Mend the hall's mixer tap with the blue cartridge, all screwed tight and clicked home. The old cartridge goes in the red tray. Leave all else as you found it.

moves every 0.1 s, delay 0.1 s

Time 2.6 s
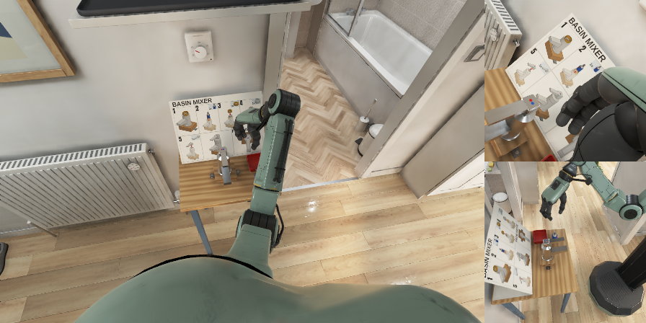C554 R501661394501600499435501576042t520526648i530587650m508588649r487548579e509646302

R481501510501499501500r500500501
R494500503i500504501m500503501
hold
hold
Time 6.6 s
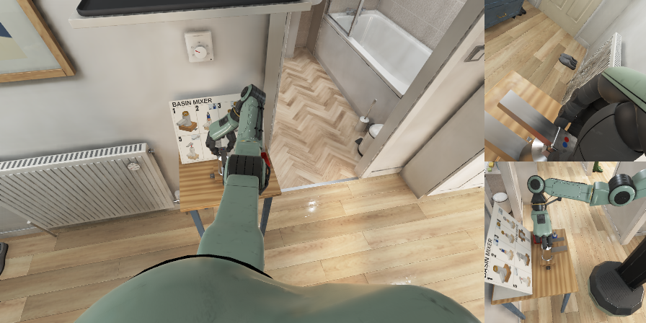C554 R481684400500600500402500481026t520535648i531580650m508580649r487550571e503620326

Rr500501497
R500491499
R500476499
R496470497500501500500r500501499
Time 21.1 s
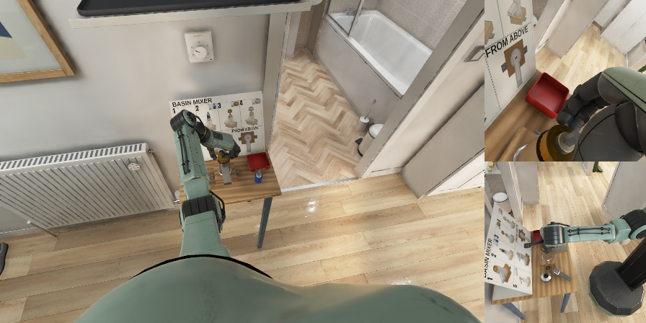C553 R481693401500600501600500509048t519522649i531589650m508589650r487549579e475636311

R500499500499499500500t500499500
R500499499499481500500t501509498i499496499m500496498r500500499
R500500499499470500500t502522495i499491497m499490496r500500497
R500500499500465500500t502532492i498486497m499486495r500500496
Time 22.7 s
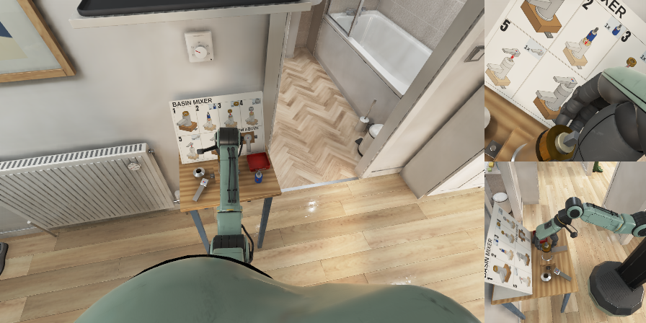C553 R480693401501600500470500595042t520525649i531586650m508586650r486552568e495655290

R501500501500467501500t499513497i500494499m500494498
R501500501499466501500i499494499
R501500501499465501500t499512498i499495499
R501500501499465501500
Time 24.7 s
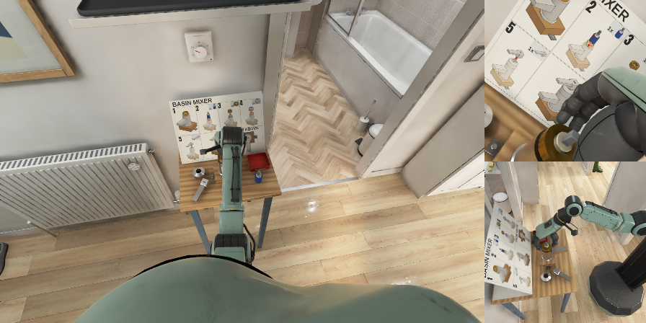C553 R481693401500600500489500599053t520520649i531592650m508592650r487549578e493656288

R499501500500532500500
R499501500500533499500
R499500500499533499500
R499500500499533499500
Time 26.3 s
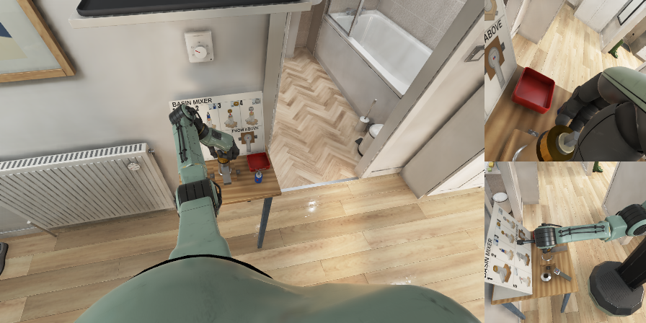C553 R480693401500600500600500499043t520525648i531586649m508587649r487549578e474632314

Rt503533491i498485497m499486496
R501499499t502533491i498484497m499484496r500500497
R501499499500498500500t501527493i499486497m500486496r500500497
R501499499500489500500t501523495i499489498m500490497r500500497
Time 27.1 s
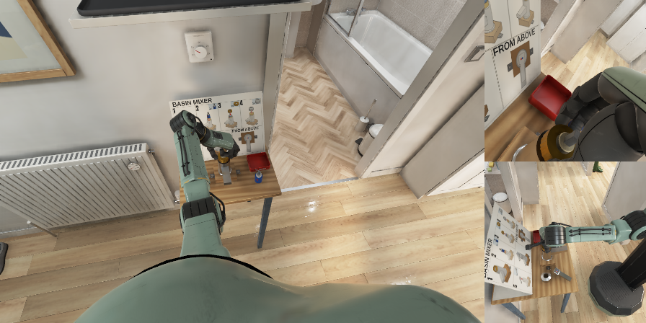C553 R480693401500600500592500539042t520525649i531586650m508587650r487550570e478644303

R501500499500464500500
R501500499500464501500t499511498i500495499m500495499r500501499
R501500499500463501500t499517497i499493499m500493498
R501500500501464500500t499518496i499492499m500492498
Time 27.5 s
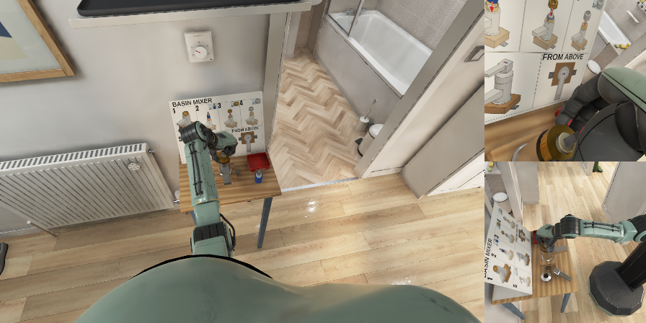C553 R480693401500600499557501582042t520525649i531586650m508587649r487551568e484653292

R501500500501466500500t499519496i499491499m500492498r500501499
R502500500500467501500t499518496i499492498
R502500500500467501500t499516497i499493499m500493498
R502500500501467501500t499514498i499494499
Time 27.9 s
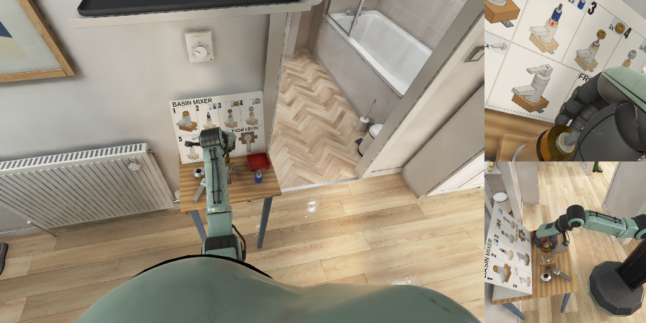C553 R480693401501600499510501600042t520525649i531585650m508586650r487552567e491656288

R502500500500467501500t499513498i499495499m500494499
R502500501500468500500t499512498m500495499
R502500501500467500500t498510498i500496499m500496499
R502500501500466501500t498509498
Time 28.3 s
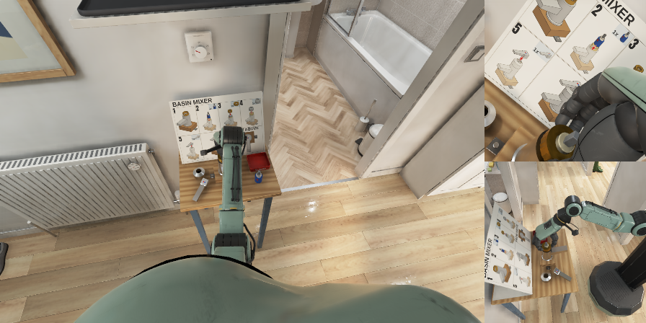C553 R480693401501600500461501592042t520525649i531586650m508587650r487552567e496654291

R501500501500466501500
R501500501500466501500
R501500501499465501500t498513498i499495500m500495499
R501500501499464500500t498516497i499494499m500494498
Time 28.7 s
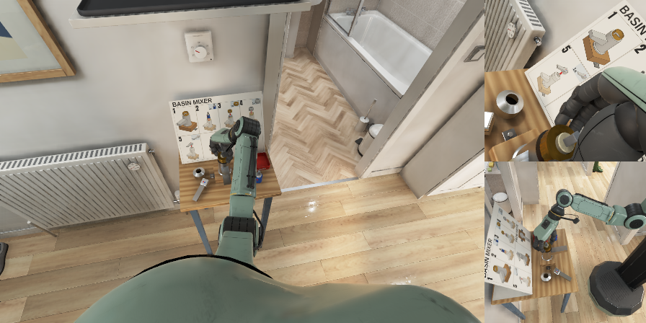C553 R480693401501600500420500560042t520525649i531585650m508587650r487552567e501647302

R501500502500464500500t499513498
R501499502500468501500t500505499i500498499m500498499
R501499502499475501500t500499500i500501500m500501500
R500499501499494500500
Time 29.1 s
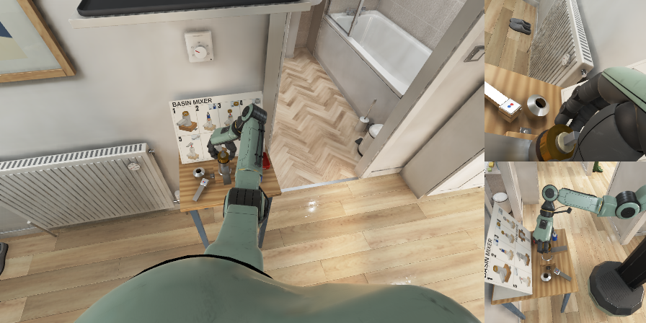C553 R480693401500600500401500517044t521524649i532586650m508587649r487552567e503634316

R500499501500514500500t499499500i500501500m500501500
R500500499500527500500t499499500m500501500
R500500499500533500500t500497500i500502500m500503500
R500500499501535500500t500496500i500504500m500504500
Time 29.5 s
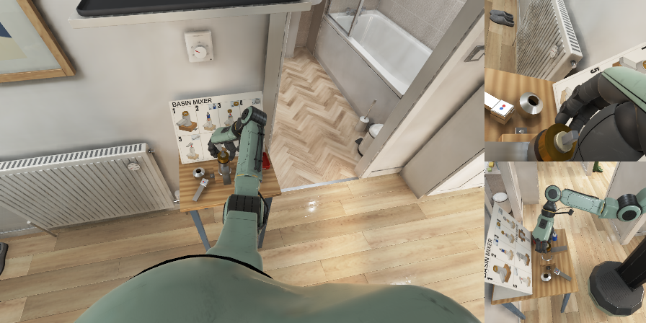C553 R480693401500600499413501549048t520522649i532588650m508589649r487552567e502644306

R500500500501535500500t500498500i500503500
R499501500500535500500i500502500r500499503
R499501500500534499500i499501500r500499506
R499500500501533499500r500499506
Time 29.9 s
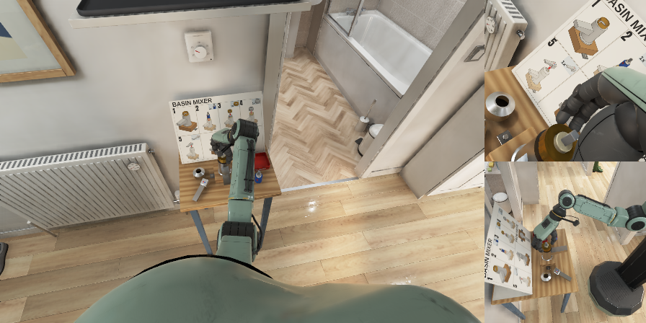C553 R480693401500600499451501587053t520520649i532591650m508592649r487551570e497653293

R499500500501533499500r500499506
R499500500500532499500r500499505
R499500500500531499500r500498505
R500501500500532499500
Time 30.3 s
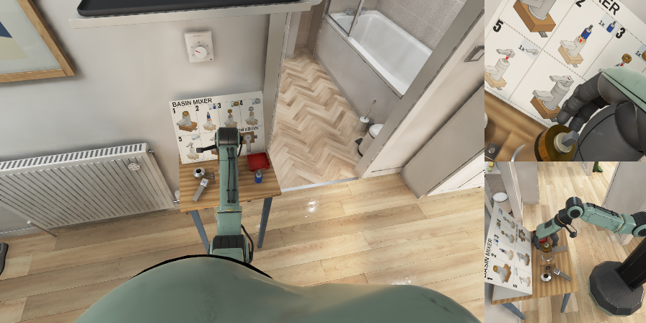C553 R480693401500600500499500600053t520520649i531592650m508592649r487549578e492656288

R500501500500532499500r500499502
R499500500500532499500
R499500500500533499500
R499501500499535499500
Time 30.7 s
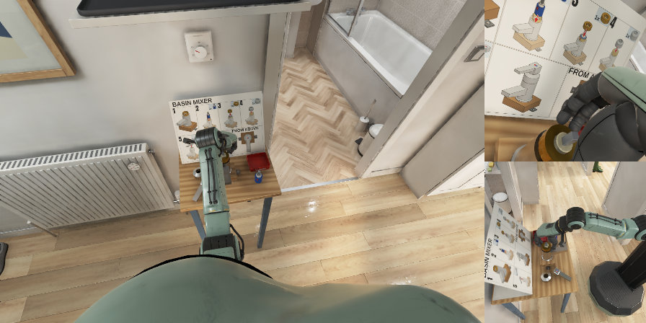C553 R481693401499600501547500588053t520520649i531592650m508592649r487548579e486655289

R499501501499536499500
R499500501499535499500
R499500500499535499500
R500500500499536499500
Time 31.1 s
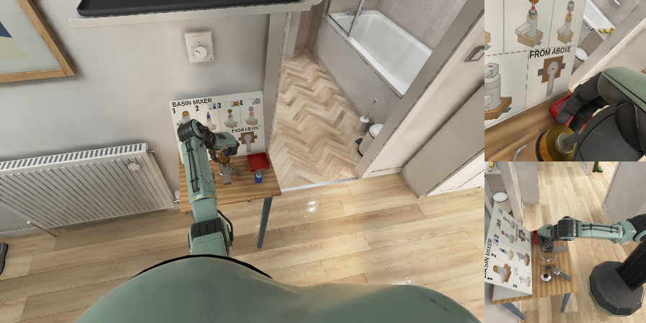C553 R480693401499600501586500550053t520520649i531592650m508592649r487548580e479647299

R500499500499536499500t500501500i500499500
R500499500499532499500t500505500i500496500m500496500
R499499500498526500500t500505500i500495500
R499499499498508500500t500505500i500495500m500496500
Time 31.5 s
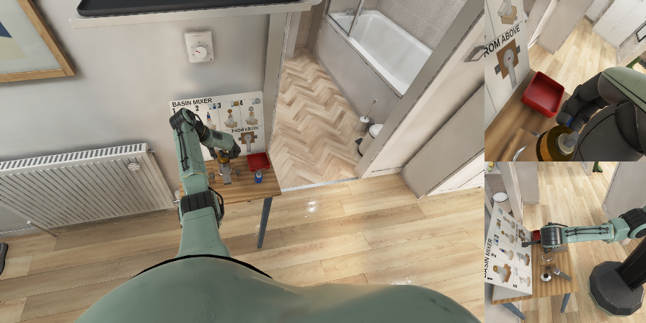C554 R480693401500600501600500504047t520523649i531588650m508589649r487548580e474634313

R500499499499487500500i500499500m500499500
R500500498500473500500t501517497i499493499m500493498r500500498
R501499499500466500500t502530492i498486497m499487496r500500496
R501500499500464500500t501531491i498485497m499486496
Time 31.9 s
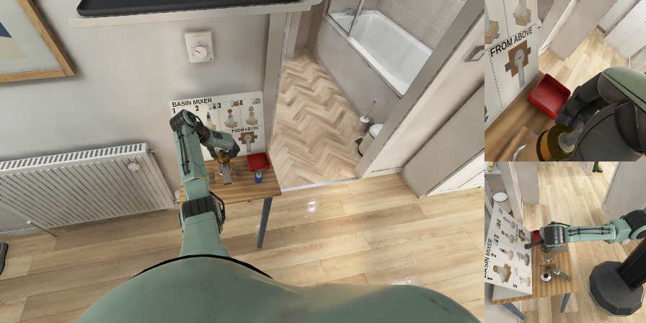C553 R480693401500600500593500537041t521526649i531586650m508587649r487548577e477643304

R501500499500464500500t500528492m500486496r500500496
R502499500500464500500t499523494i499487497m500488497r500500497
R502499500501464500500t499519496i499490498m500490498r500500497
R502500500501464500500t498514497i500493499m500493499r500501497
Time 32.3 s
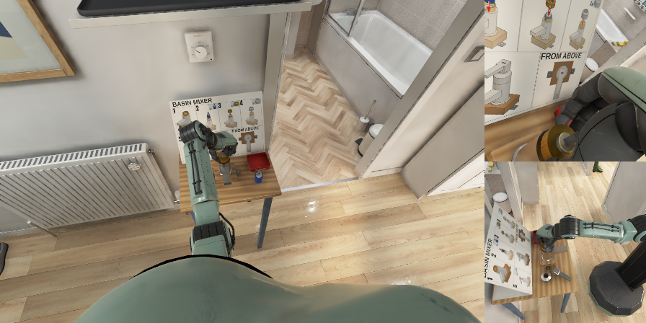C553 R480693401500600499560500580041t521526649i531585650m508586649r487548573e484653292

R502500500500465500500t497511498i500495499m500496499r500501497
R502500500500466501500t497508498i500497499m500497499r500501497
R502500500500467501500t497506499i499498500
R502500500500468501500t497506499m500498500r500502499
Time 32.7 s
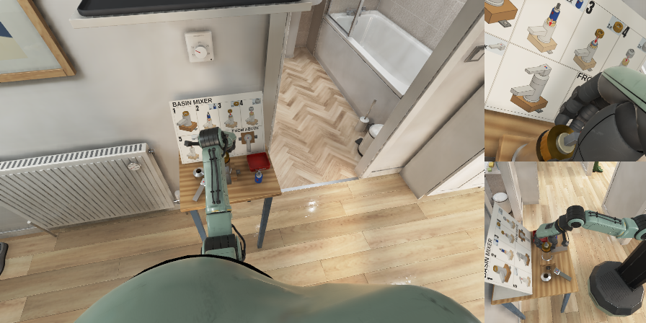C553 R480693401501600499512501599043t520525649i531586650m508587650r487550569e490656288

R502500500500468501500t498509498i499496499m500497499r500501500
R502500500500467501500t498512498i499495499m500495499r500501500
R502500501500467501500r500501499
R502500501500467501500t498514498i499493499m500494499
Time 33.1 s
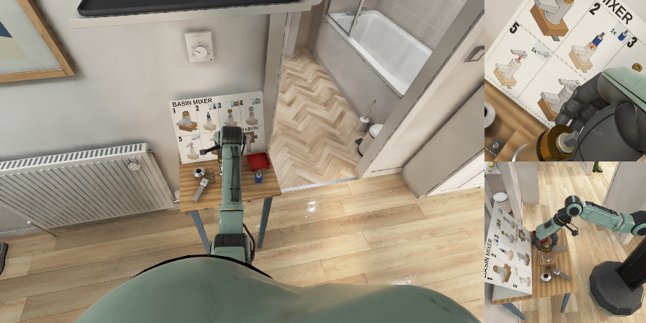C553 R480693401501600500463501593042t520525649i531586650m508587650r487551569e496654291

R502499501500466501500t498515497m500494498
R502500502500466500500t498514498r500500499
R502500502500465500500t498511498i500495499m500495499
R501499502500464501500t497510498m500496499
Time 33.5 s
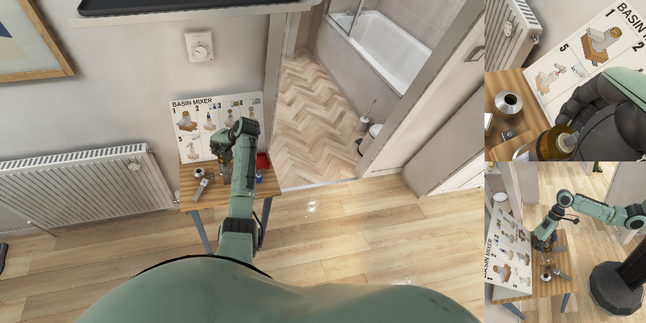C553 R480693401501600500422501562042t520525649i531585650m508587650r487552568e501648301

R501500502499464501500t497508498i499497499m500497499
R501500502499467501500t499504500i499499500m500498500
R501499502500472501500t500501500i499500500m499500500
R501499502500489500500t500499500i500501500m500501500
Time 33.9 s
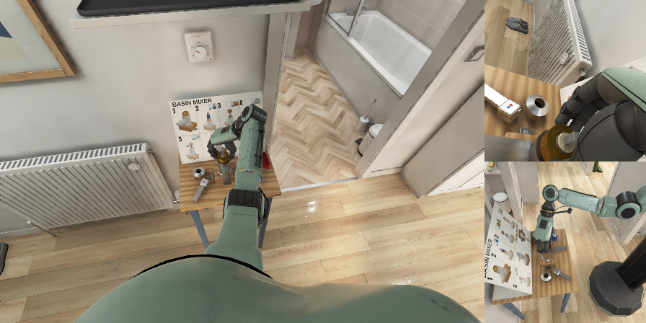C553 R480693401500600500402500517044t521524649i531587650m508587650r487552567e503635315

R500500501500511500500
R500500500500526500500t500499500m500501500
R500499499500533500500t500499500i500501500m500502500
R500499499500535500500t500496500i500505500m500505500r500499502
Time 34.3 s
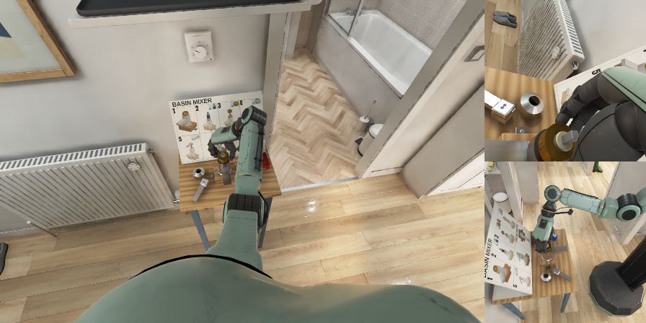C553 R480693401500600500412500548047t520522649i531588650m508589650r487552567e502643306

R500500500500535500500t499497500i500506500m500503500r500498506
R499501500500534500500i500504500m500502500r500497508
R499501500501534500500i500501500r500498508
R499500500501534499500i500499500r500499506
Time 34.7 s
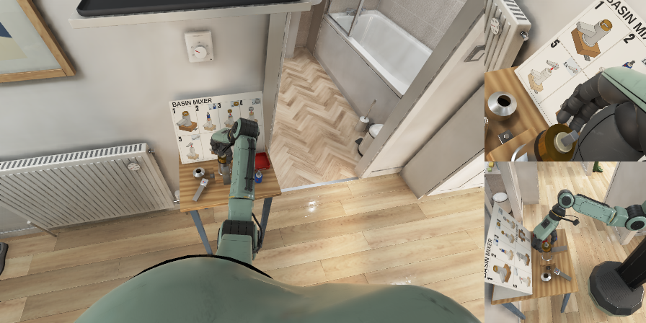C554 R480693401500600499443500582054t520520649i531593650m508592650r487549575e499651296

R499500499500533499500
R499500500500532499500t500501500
R500501501500531499500r500500501
R500501500500531499500
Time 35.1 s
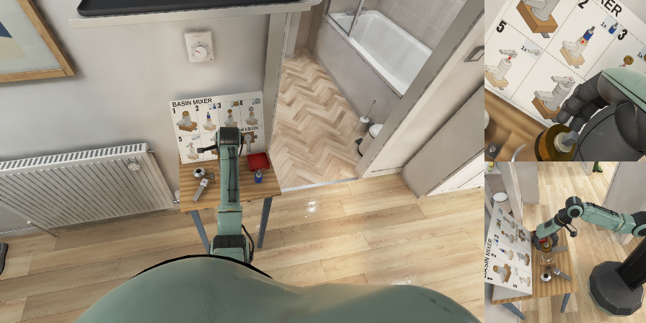C553 R481693401499600500496500600053t520520649i531592650m508592650r487548579e493656288

R499501500500532499500
R499500500500533499500
R499500500500533499500
R499501500499534499500
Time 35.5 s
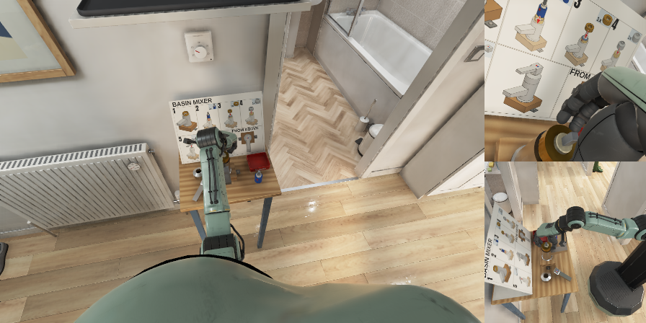C553 R481693401499600501545500589053t520520649i531592650m508592650r487548580e487655289

R499501500499535499500
R499500500499536499500
R500500500499536499500
R500499500499536499500
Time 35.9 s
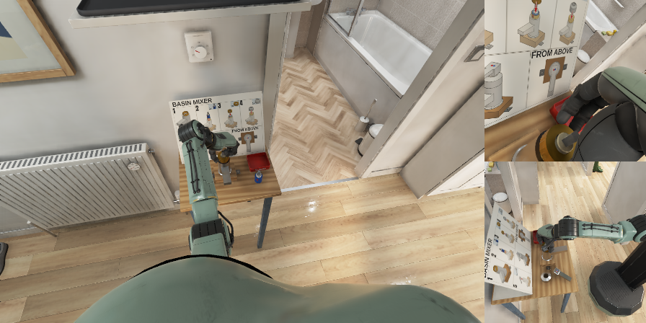C553 R481693401499600501585500552053t520520649i531592650m508592650r487548580e480648299

R499499500499535499500t500501500
R499499500499533499500t500504500i500496500m500496500
R500500500498528500500t500506500i500495500m500495500
R500500500498519500500i500495500m500495500
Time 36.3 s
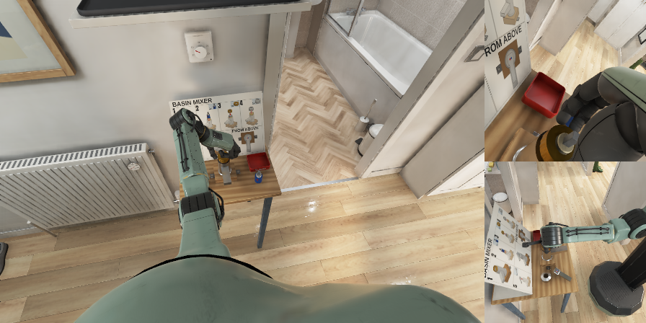C554 R480693401500600501600500505047t520523649i531589650m508589650r487548580e474635312

Rt500504499i500498500m500499500
R500499499500501500500t502518496i499493499m500493498r500500497
R500499499t503530492i498487497m500487496r500500496
hold
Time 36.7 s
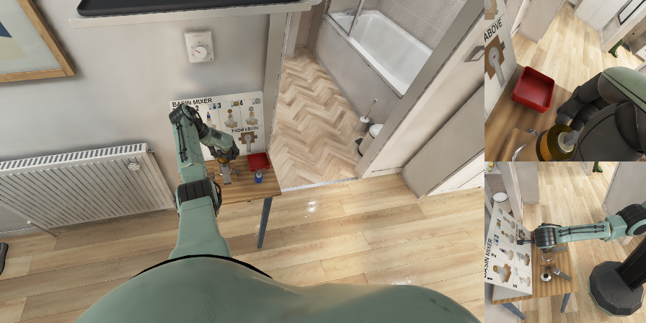C553 R480693401500600500600500498041t520526648i531586650m508587649r487548577e474632314

R501499500500493500500t502526493i499487497r500500496
R501499500500483500500t502522495i499489498m500489497
R501498500500474500500t501519496i499491498m500491498r500500497
R501499500500468500500t501516497i499493499m500493498r500501497
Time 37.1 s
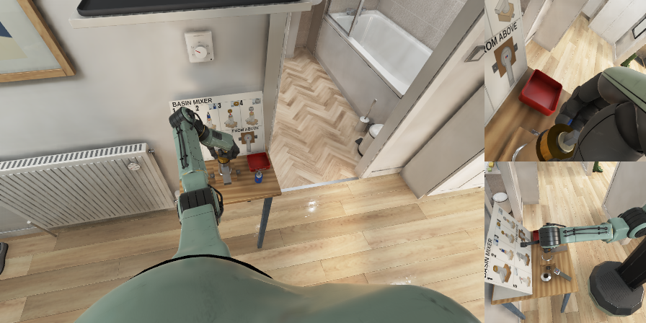C553 R480693401500600500598500522041t520526649i531586650m508586650r487548573e476639308

R501499500500465500500t500513498i499495499m500495499r500501497
R501499500500463500500t500509499i499497500m500496499r500501497
R501499500501463500500t500508499m500497499r500501497
R501499500501464501500t500507499i500498500r500501498
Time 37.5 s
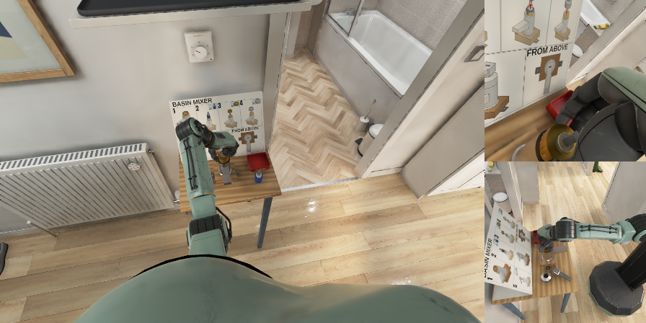C553 R480693401501600499572500570043t520525649i531586650m508586650r487550569e482651295

R501499500500465501500t499506499m500499499r500501500
R500500500501465500500t499505499i500499499r500500502
R501500500501466501500m500499500r500500503
R501499500500467501500t499506499i500498500m500498500r500499503
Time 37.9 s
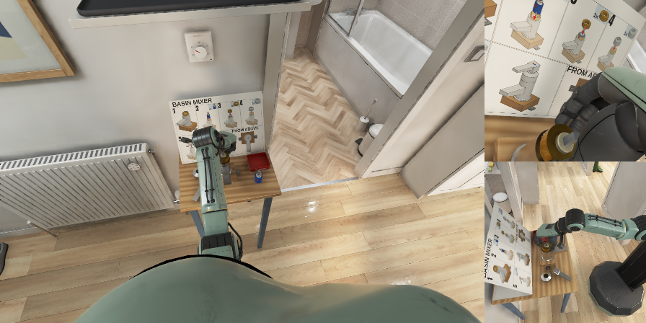C553 R480693401501600500533500595043t520525649i531586650m508587649r487550570e487655289

R501499501500467501500t499511498i499495499m500496499
R501500501500468501500t499517497i499492499m500493498r500500499
R501499501500468501500m500493498r500501498
R501499501500468501500t499516497r500501497
